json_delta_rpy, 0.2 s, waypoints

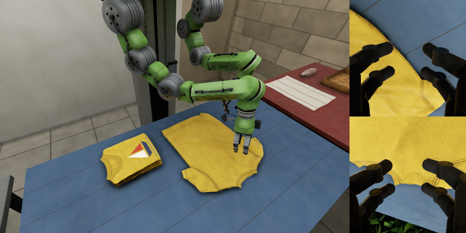R 567 71 88, 26 0 -97, -48 87 -12, 37, tips 18 -27 147, 18 27 146, -18 27 147, -18 -26 147. L 377 208 100, 0 1 -100, 54 84 1, 37, tips 19 26 147, 18 -27 147, -18 -26 147, -18 27 147. Base. Camera 762 -388 612, -63 40 -67, 51 86 2

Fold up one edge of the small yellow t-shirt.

{"right": {"position": {"x": -0.1, "y": 31.1, "z": 0.6}, "rotation": {"roll": 2.0, "pitch": -1.0, "yaw": -5.9}, "thumb": {"thumb_x": 0.0, "thumb_y": 0.3, "thumb_z": 0.0}, "index": {"index_x": 0.0, "index_y": -0.2, "index_z": -0.1}, "middle": {"middle_x": 0.0, "middle_y": -0.2, "middle_z": -0.1}, "ring": {"ring_x": 0.0, "ring_y": -0.2, "ring_z": 0.0}}, "left": {"position": {"x": -20.9, "y": -7.8, "z": -0.1}, "rotation": {"roll": -0.5, "pitch": 0.2, "yaw": 8.5}, "grip": 0.30, "thumb": {"thumb_x": 0.0, "thumb_y": 1.0, "thumb_z": 0.0}, "index": {"index_x": 0.0, "index_y": 0.7, "index_z": -0.1}, "middle": {"middle_x": 0.0, "middle_y": -0.6, "middle_z": 0.0}, "ring": {"ring_x": 0.0, "ring_y": -0.2, "ring_z": -0.1}}, "base": {"forward": 0.1, "left": 0.0, "turn_left": 0.0}}
